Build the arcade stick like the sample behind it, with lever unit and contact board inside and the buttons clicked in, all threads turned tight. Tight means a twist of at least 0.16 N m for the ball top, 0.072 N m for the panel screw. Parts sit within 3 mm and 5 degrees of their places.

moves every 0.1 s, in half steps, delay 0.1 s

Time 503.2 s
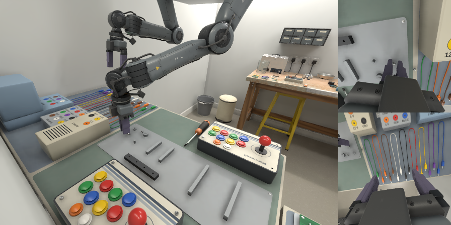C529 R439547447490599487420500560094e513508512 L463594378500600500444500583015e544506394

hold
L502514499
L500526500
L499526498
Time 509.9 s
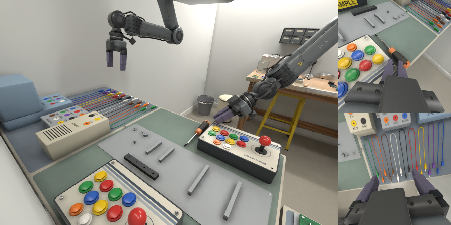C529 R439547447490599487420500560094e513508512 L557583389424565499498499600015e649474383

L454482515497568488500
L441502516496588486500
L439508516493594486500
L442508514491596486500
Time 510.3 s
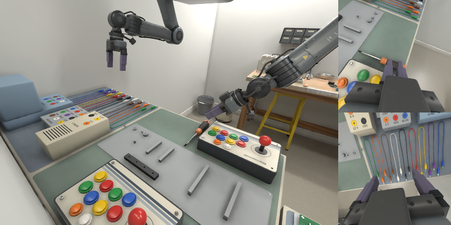C529 R439547447490599487420500560094e512508512 L547581392438571533548501587015e643473371

L443510511490598487500
L442510508486596489500
L441510506485596492500
L444510502484596494500
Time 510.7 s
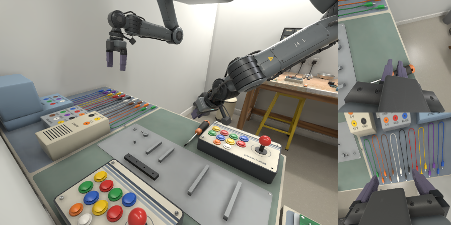C529 R439547447490599487420500560094e512508512 L535583394479580557594501534015e617488360

L441508501484596499500e310506459
L438508500484596503500e298472456
L438510494483596506500e297450472
L438510491484596508500e308444500
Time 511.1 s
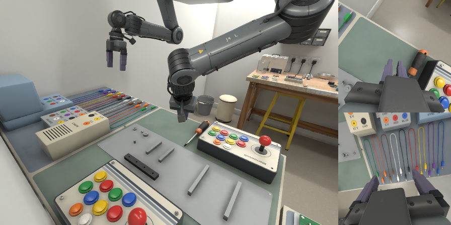C529 R439547447490599487420500560094e512508512 L522585394517586547593502463015e577490351

L438508490485594509500e335454529
L436508490488594512500e365468550
L435510493491594513500
L430510493492592517500
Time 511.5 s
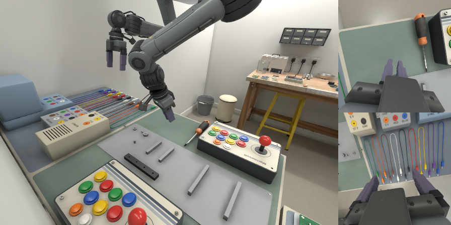C529 R439547447490599487420500560094e512508512 L508587392534592518545501411015e541480355

L427510495497592517500
L427508495499594516500
L424508498503594516500e459486539
L425508500506594517500e479498525
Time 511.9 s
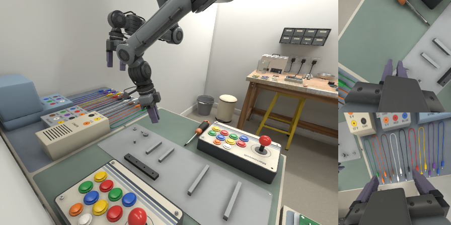C529 R439547447490599487420500560094e512508512 L492589391526596494475500403015e524475368

L426510502509594515500e492506517
L424508503512594512500e496510515
L426508502513594509500e496506515
L427508504515594508500
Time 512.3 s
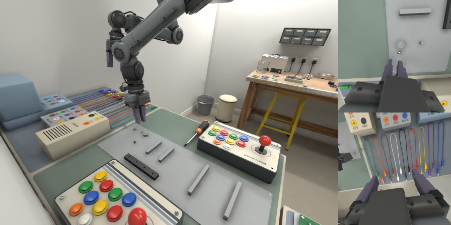C529 R439547447490599487420500560094e512508512 L475591391509599489418501443015e520476373

L428510507516594506500
L433510507515586504500
L447512505512568503500
L468512502507546501500
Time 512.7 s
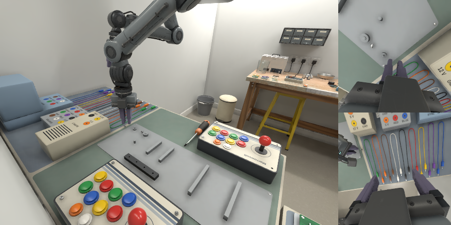C529 R439547447490599487420500560094e512508512 L460593392500600498400500506015e515474381

L487506501504522500500
hold
hold
L499500498
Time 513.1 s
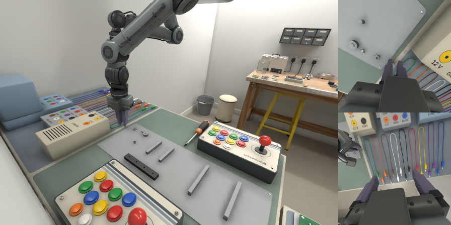C529 R439547447490599487420500560094e512508512 L457594392500600501402500521015e513475387

hold
hold
R500502500 L500502500
R500512500e500512500 L500512500e499512498
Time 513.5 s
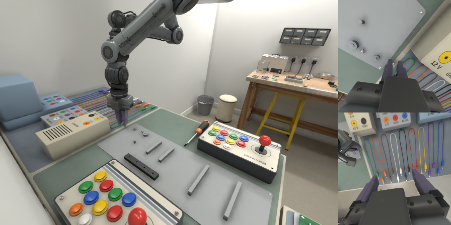C529 R439547447490599487420500560094e513508512 L457594392500600501402500521015e513475387

R500524500e500526500 L501524502e500524496
R500524500e498528501 L502524499e500524496
R500512500e498514501 L499512498e499512498
hold
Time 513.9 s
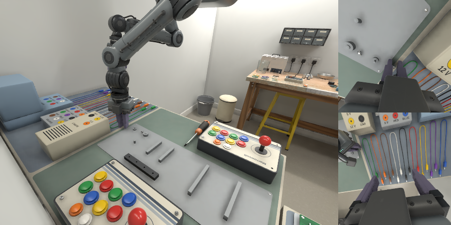C529 R439551447490599487420500560094e512512512 L457599392500600500402500521015e513479387

hold
hold
hold
L500504500498496501500
L502508499498490501500
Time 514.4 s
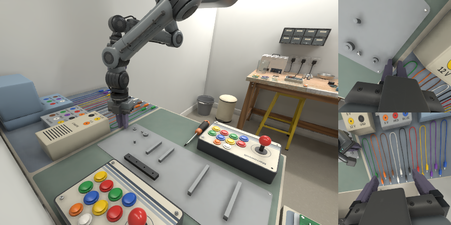C529 R439551447490599487420500560094e512512512 L457599392500600500402500521015e513479387

L502506499500492500500
hold
L500502500
hold
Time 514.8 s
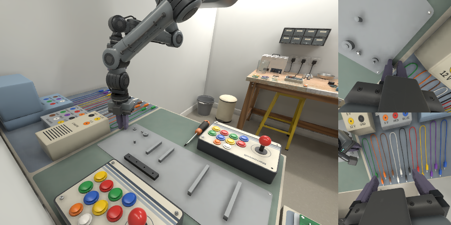C529 R439551447490599487420500560094e512512512 L457600392500600500401500516015e513480388

L501502502500500500485
hold
hold
hold
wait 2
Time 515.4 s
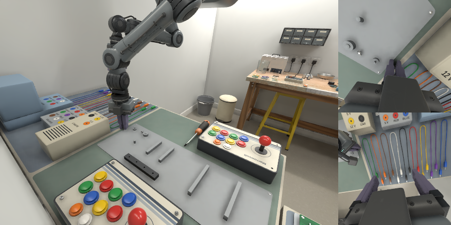C529 R439551447490599487420500560094e512512512 L458600392500600500401500516008e513480388

hold
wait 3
L512480492498484501500
L530462484496464502500e525476408
L554464464494438501500e545486399
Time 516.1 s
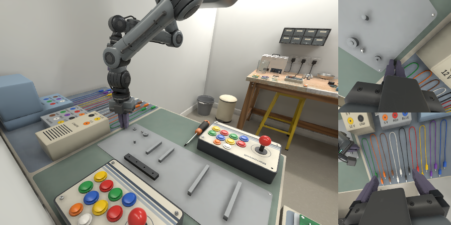C529 R439551447490599487420500560094e512512512 L459597392500600499400500508008e514479384

L575478458492416497500e558504413
L584488458491408495500e563512428
L585490456491406495500
L585490456492406493500
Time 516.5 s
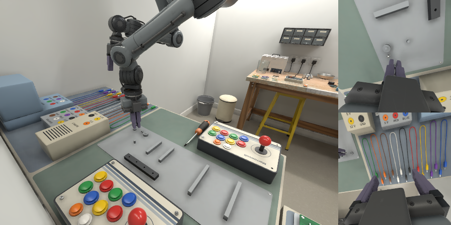C529 R439551447490599487420500560094e512513512 L476592383504600493415500448008e525479365

L588492456493406490500
L587492459493406490500
L586492462496406491500
L586492462499406489500
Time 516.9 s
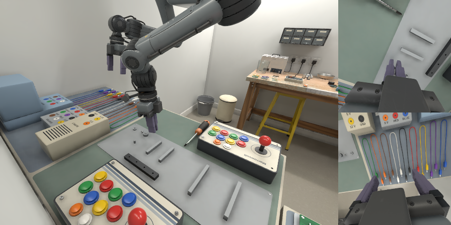C529 R439551447490599486420500560094e513512512 L495590373515599495470500404008e540482354

L585490460501406488500e571500462
L584490463501408488500e574490461
L582490463504408489500e578480459
L583492465506406490500e590482462
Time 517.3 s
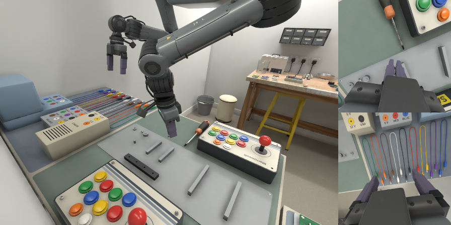C529 R439551447490599486420500560094e513512512 L514588365521597509540500408008e557482346

L580490463507406492500
L579490465510406493500
L577490466511406495500
L576490464510406498500
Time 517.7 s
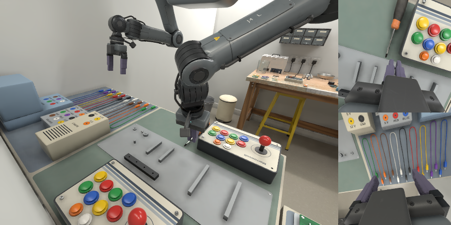C529 R439551447490599486420500560094e512513512 L531585357513595529591501458008e580480339

L574490461510406498500
L573490459511406499500
L571490458511408504500
L573490457510408506500
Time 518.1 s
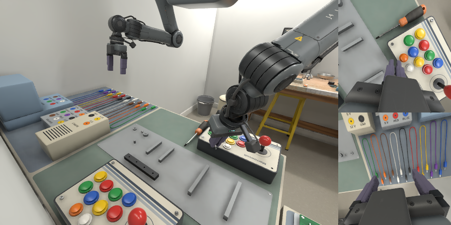C529 R439551447490599486420500560094e512513512 L548583348489592537596500528008e607476342

L574490454510406506500
L573490453508406507500
L574490450506406508500
L573490448504406509500
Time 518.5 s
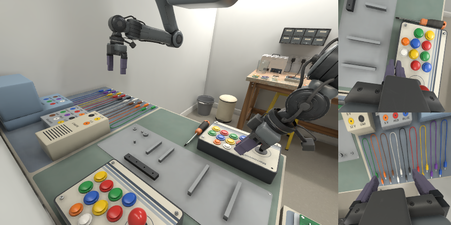C529 R439551447490599486420500560094e512513512 L564581338461589525554500584008e631466350

L571492449502410510500
L558504459500430509500
L540516472499450507500
L520514486500474504500
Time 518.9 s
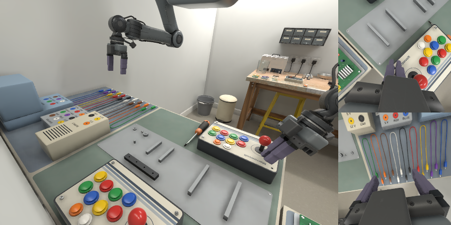C529 R439551447490599487420500560094e512513512 L578580328448585499497500600008e643456357

L505506497
hold
hold
hold
hold
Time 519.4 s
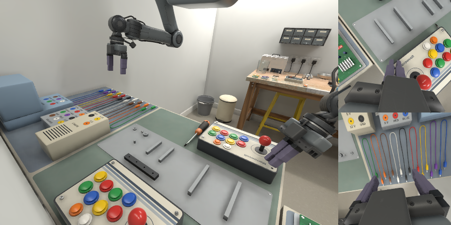C529 R439551447490599487420500560094e512513512 L580581327447585495490500600008e643456358

L500502500499498516500
L503504501496498535500
L508506503495500542500
L507506501496500539500
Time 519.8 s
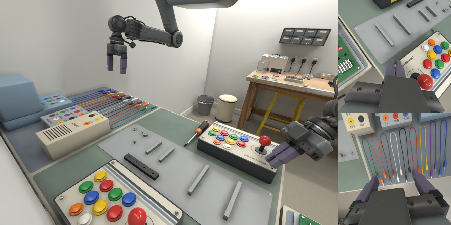C529 R439551447490599487420500560094e512513512 L580582327434575493490500599008e643458359

L505506502498500523500
L504506503
L502506499498500501500
L502506499
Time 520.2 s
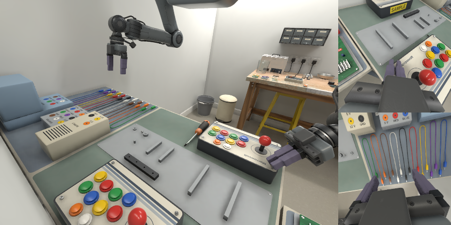C529 R439551447490599487420500560094e512513512 L581583327424564492490500599008e643465361

L503506501
L503504501
L505504502
L510504502
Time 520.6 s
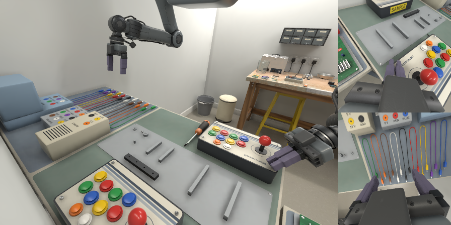C529 R439551447490599487420500560094e512513512 L581584327423564492490500599008e643466362

L512504501
L514504502
hold
L504500500
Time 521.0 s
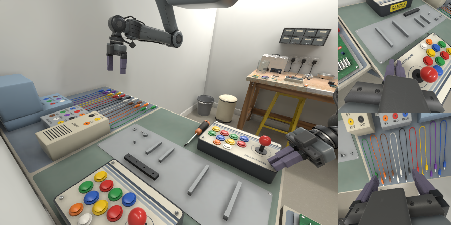C529 R439551447490599487420500560094e512513512 L583584328424565493490500600008e643466362

hold
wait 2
L499500498
L497500499500500500510
L497500499500500500507
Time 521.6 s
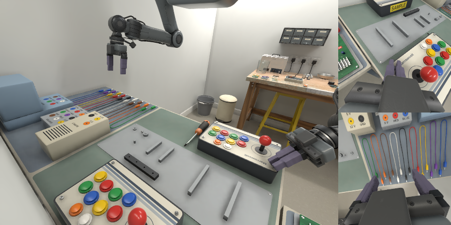C529 R439551447490599487420500560094e512513512 L583584328424564492490500599008e643466362

hold
hold
hold
hold
L498496501
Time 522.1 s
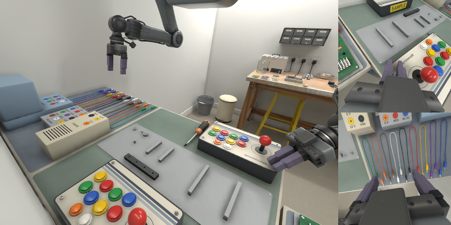C529 R439551447490599487420500560094e512513512 L583584328424564492490500599015e643466362

L491470504501496497500
L476450511501490493500
L442466527502476486500
L407494546506462480500
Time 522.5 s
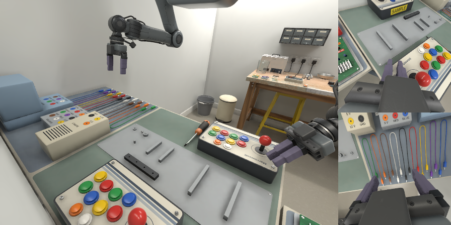C529 R439551447490599487420500560094e512513512 L580579329426566490486500599015e645460361

L391512560509456476500
L394518557510454475500
L396520556510454475500e463578502
L396520556513456476500
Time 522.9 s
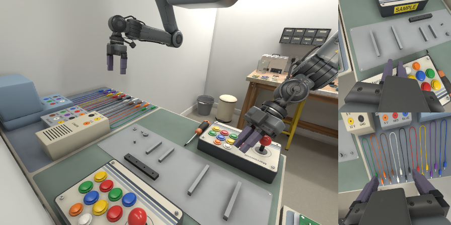C529 R439551447490599487420500560094e512513512 L558580340444578473456499590015e643464361

L395520558516456477500
L397520559517454479500
L396518560517454481500
L397518562520456482500
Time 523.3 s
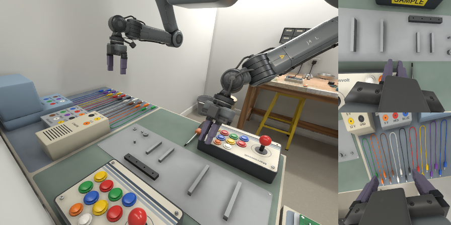C529 R439551447490599487420500560094e512512512 L535584353468589468428499570015e629487363

L394516561522456485500
L395518563523454487500
L395520567525454488500
L392518571526456490500
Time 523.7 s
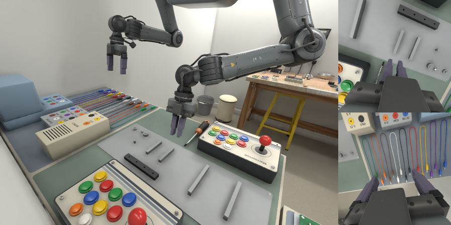C529 R439551447490599487420500560094e512512512 L511588366488596476409499541015e603512381

L387514571525456493500
L390514567524458495500
L411516555520466500500
L438518538513476500500
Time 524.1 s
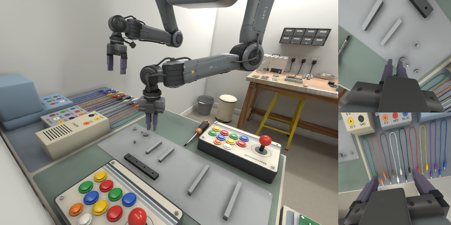C529 R439551447490599487420500560094e512512512 L488592381500600494400500508015e573520400

L469510519507488501500
L489502505
hold
hold
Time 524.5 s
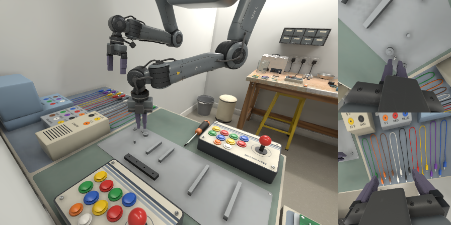C529 R439551447490599487420500560094e512512512 L479594386500600500400500497015e564519403

hold
hold
L502514499
L502528499
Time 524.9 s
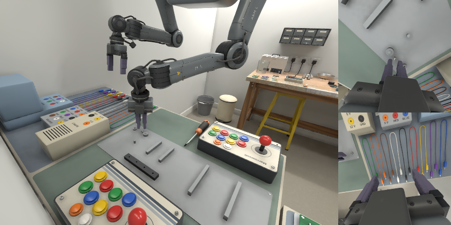C529 R439551447490599487420500560094e512512512 L479594386500600500400500497015e564519402

L499526498
L497518499
L500510500
Le498498492
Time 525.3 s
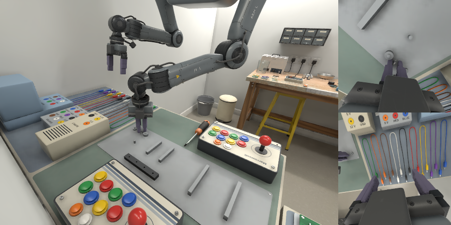C529 R439551447490599487420500560094e512512512 L479600386500600500400500497015e563519401

hold
L499500498500500500485
hold
hold
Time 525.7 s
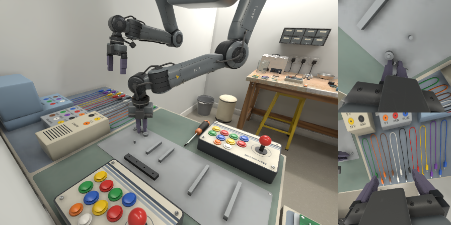C529 R439551447490599487420500560094e512512512 L479600386500600500400500497015e563518400

hold
hold
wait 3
L507470501
L520444500
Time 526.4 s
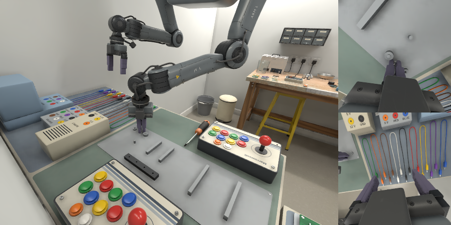C529 R439551447490599487420500560094e512512512 L479600386500600500400500497008e563518400

L557446495
L593460491
L616474492
L620484492
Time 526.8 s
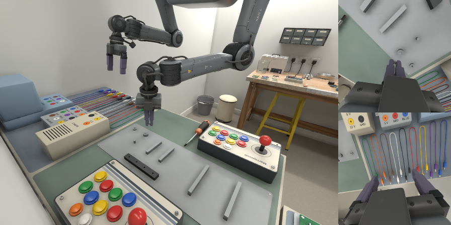C529 R439551447490599487420500560094e512512512 L490589385499600500400499497008e575521408

L619486490
L621486489
L622488491
L620488492
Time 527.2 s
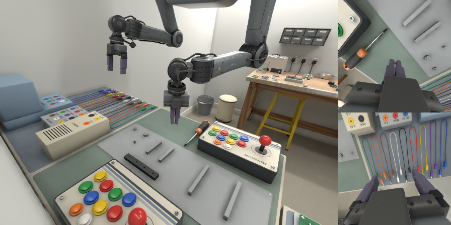C529 R439551447490599487420500560094e513512512 L517585383499600500400499497008e595520421

L619488490
L617486489e535472574
L617486489e514472577
L615488490e494472580
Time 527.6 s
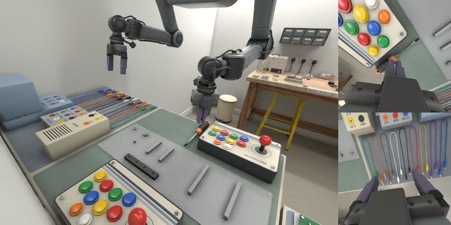C529 R439551447490599487420500560094e513512512 L543582381499600500400499497008e607514437

L607494492e479476572
L591498492e476486551
L561508493e498492519
L533516495e526496494
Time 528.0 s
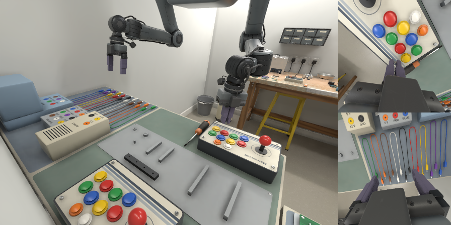C529 R439551447490599487420500560094e513512512 L566580380499600500400499497008e603508453

L516520497e545496483
L509522500e548494480
L503524501e545494479
L502522499
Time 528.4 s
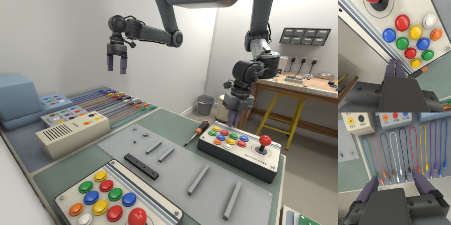C529 R439551447490599487420500560094e512512512 L571585379500600500400500497008e610507450

L502514499
hold
hold
L498502501500500500510
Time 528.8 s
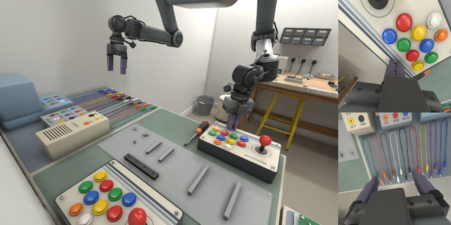C529 R439551447490599487420500560094e512512512 L572587379500600500400500497008e615506447

L498502501500500500506
hold
hold
hold
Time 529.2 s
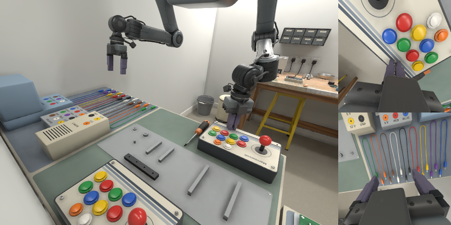C529 R439551447490599487420500560094e512512512 L572587379500600500400500497008e616506447

hold
L501500497
L502500481
L502500466
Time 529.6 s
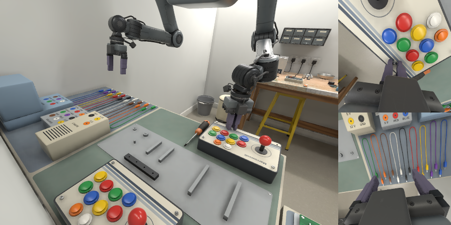C529 R439551447490599487420500560094e512512512 L572587379500600500400500497014e615506447

L500500471
L499500487500500500486
hold
hold
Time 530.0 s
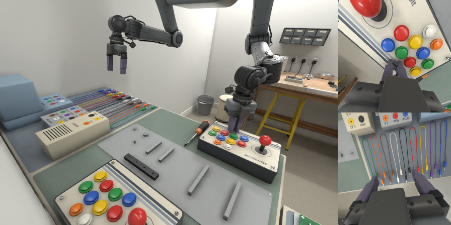C529 R439551447490599487420500560094e512512512 L572587374500600500400500497014e608510446

hold
hold
hold
hold
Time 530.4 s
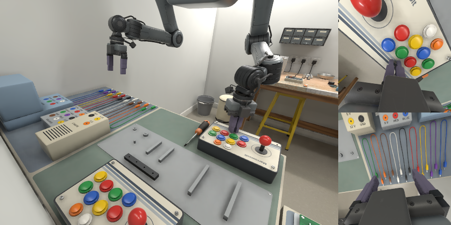C529 R439551447490599487420500560094e512512512 L572587374500600500400500497008e608510446

hold
L519486484489500501500
L541472470479500499500
L560478458473500499500
L564490452468500502500
